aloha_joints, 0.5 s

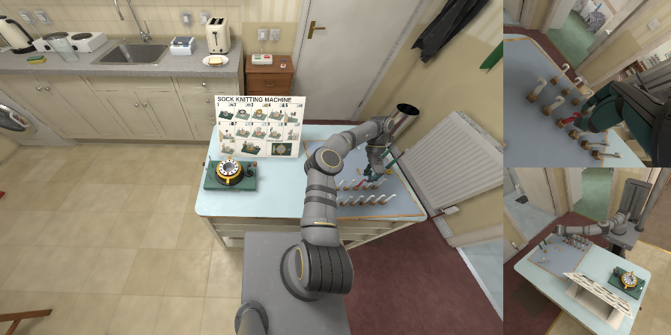R joints 3 80 -82 57 44 105 113, 399 -314 109, 0 0 -100, -100 -7 0, 10, tips 13 24 105, 12 55 106, 6 36 62. Torso joints 536. Base. Camera 13 160 698, 58 1 -81, 2 -100 0
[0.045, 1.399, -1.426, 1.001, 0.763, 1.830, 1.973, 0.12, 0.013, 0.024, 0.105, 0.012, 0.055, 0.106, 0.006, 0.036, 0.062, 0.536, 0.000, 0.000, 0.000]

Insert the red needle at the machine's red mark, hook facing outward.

[0.034, 1.423, -1.406, 1.024, 0.772, 1.789, 1.974, 0.06, 0.013, 0.027, 0.105, 0.013, 0.052, 0.106, 0.005, 0.037, 0.062, 0.536, 0.000, 0.000, 0.000]
